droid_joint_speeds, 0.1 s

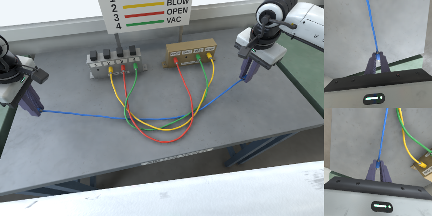R joints 71 54 -72 95 -115 97 -78, 512 -365 73, 10 -23 -97, 90 44 -1, 14. L joints 97 58 -107 106 -101 87 -50, 454 359 73, 4 25 -97, -99 15 0, 14. Torso joints 395. Base. Head -7 57. Camera 139 -8 500, 54 -6 -84, -12 -99 0

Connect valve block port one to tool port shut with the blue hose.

[0.06, -0.03, 0.02, -0.04, 0.05, -0.01, -0.20, 1.00, 0.03, -0.05, 0.02, -0.02, 0.01, 0.00, -0.20, 1.00, 0.002, 0.000, 0.000, 0.00, 0.00, 0.00]
